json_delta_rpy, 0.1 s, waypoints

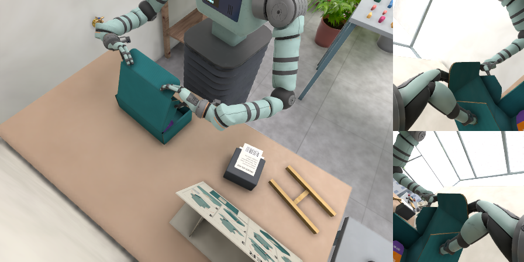R 462 -109 1014, 21 80 -57, 10 56 82, 75, tips 13 -4 105, 18 84 105, 4 83 105. L 452 114 1014, 30 -77 -56, -16 54 -83, 76, tips 12 5 104, 18 -84 105, 4 -83 105. Base. Camera 785 511 1645, -41 -32 -86, -69 72 6

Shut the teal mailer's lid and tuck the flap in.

{"right": {"position": {"x": -27.7, "y": -0.9, "z": -23.2}, "rotation": {"roll": 1.0, "pitch": -12.7, "yaw": 0.0}, "grip": 0.91, "thumb": {"thumb_x": 0.6, "thumb_y": 0.8, "thumb_z": 0.2}, "index": {"index_x": 0.2, "index_y": -0.9, "index_z": 0.3}, "middle": {"middle_x": 0.0, "middle_y": -0.2, "middle_z": 0.0}}, "left": {"position": {"x": -27.8, "y": -1.8, "z": -22.9}, "rotation": {"roll": 0.7, "pitch": -12.8, "yaw": 0.0}, "grip": 0.91, "thumb": {"thumb_x": 2.7, "thumb_y": -2.7, "thumb_z": 0.3}, "index": {"index_x": 0.0, "index_y": 0.7, "index_z": 0.5}, "middle": {"middle_x": 0.0, "middle_y": 0.7, "middle_z": 0.0}}, "base": {"forward": 0.0, "left": 0.1, "turn_left": 0.0}}
